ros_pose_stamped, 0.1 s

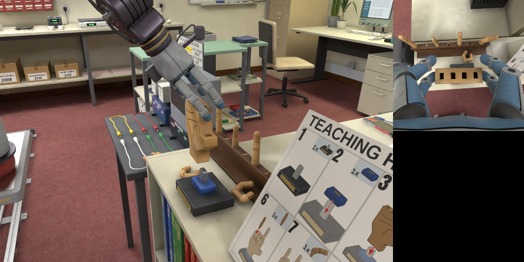R 788 -181 233, 58 -4 -81, -4 -100 2, 81, tips 18 -49 147, 18 48 147, -18 51 146, -18 -52 146. Camera 529 -791 460, 34 85 -41, 93 -37 -1
pose: {position: {x: 0.7876, y: -0.1808, z: 0.2332}, orientation: {x: 0.952, y: -0.017, z: 0.305, w: 0.016}}
gripper: {position: 0.0809}
thumb: {thumb_x: 0.0184, thumb_y: -0.0487, thumb_z: 0.1468}
index: {index_x: 0.0184, index_y: 0.0481, index_z: 0.1467}
middle: {middle_x: -0.0184, middle_y: 0.0514, middle_z: 0.1461}
ring: {ring_x: -0.0184, ring_y: -0.0515, ring_z: 0.1460}

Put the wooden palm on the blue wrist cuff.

pose: {position: {x: 0.7895, y: -0.1979, z: 0.2261}, orientation: {x: 0.953, y: -0.001, z: 0.301, w: 0.009}}
gripper: {position: 0.0813}
thumb: {thumb_x: 0.0184, thumb_y: -0.0489, thumb_z: 0.1468}
index: {index_x: 0.0184, index_y: 0.0485, index_z: 0.1467}
middle: {middle_x: -0.0184, middle_y: 0.0333, middle_z: 0.1461}
ring: {ring_x: -0.0184, ring_y: -0.0326, ring_z: 0.1460}
